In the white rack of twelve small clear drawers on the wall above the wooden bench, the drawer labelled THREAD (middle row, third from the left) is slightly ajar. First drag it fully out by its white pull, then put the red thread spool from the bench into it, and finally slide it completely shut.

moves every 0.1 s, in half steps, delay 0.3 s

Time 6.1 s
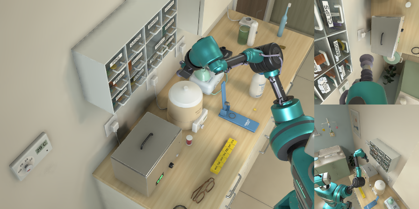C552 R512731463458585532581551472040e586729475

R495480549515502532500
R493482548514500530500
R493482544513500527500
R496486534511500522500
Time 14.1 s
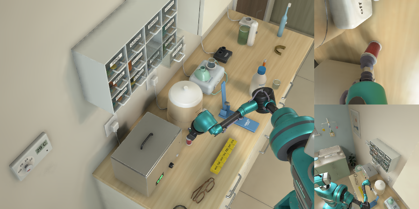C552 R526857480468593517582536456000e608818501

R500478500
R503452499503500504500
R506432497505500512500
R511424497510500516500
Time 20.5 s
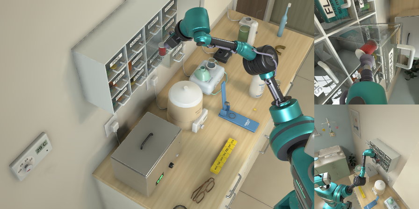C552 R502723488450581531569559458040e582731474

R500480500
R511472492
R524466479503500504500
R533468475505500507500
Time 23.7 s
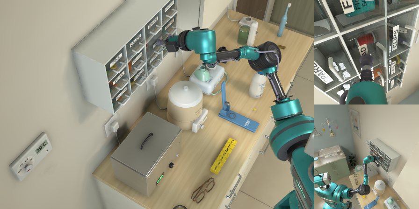C552 R495723492419541542536591481040e591743491

R494500503
hold
hold
R514498491
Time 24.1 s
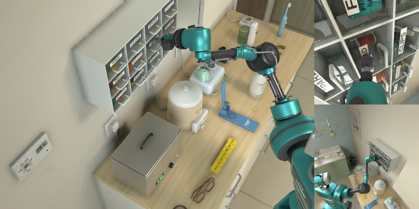C552 R492723495419540542536591481040e589743490

R533496479e515510515
R551494468497498496500
R560496461494494490500
R562498458493490483500
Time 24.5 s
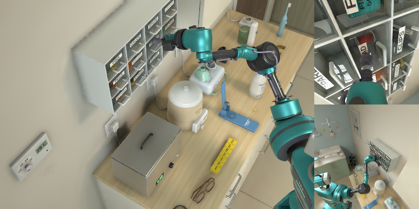C552 R493723493419540542536591481040e590743490

R561502460491488478500
R559504461490488477500
R555504463490488477500
R542504470492490480500
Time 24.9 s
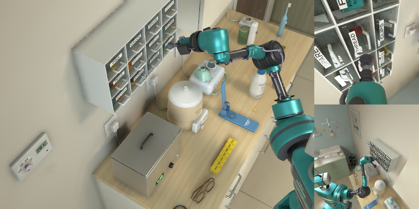C552 R507722485421549536545587480040e595744493

R528502481495494488500
R514500491497498494500
R505500498
hold
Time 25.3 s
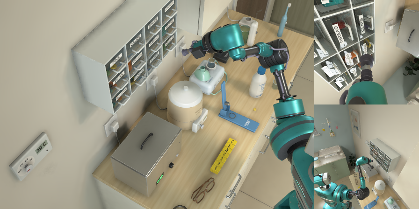C552 R517723477426562526558578479040e599742493

hold
hold
hold
hold
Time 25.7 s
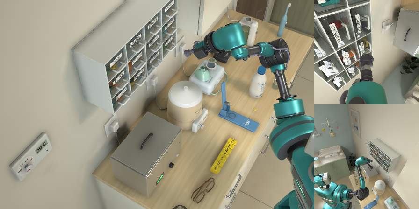C552 R519723477427564526560577478040e600741493

hold
hold
hold
hold
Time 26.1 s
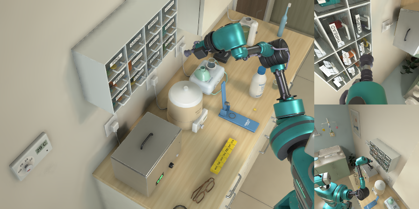C552 R518723477427564526560577478040e600741493

hold
hold
hold
hold
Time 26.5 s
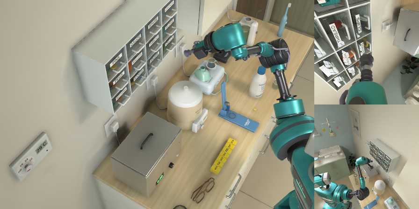C552 R518723477427564526560577478040e600741493

hold
hold
hold
hold
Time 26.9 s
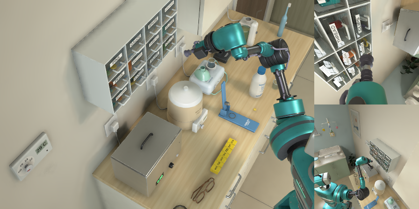C552 R518723477427564526560577478040e600741493

done
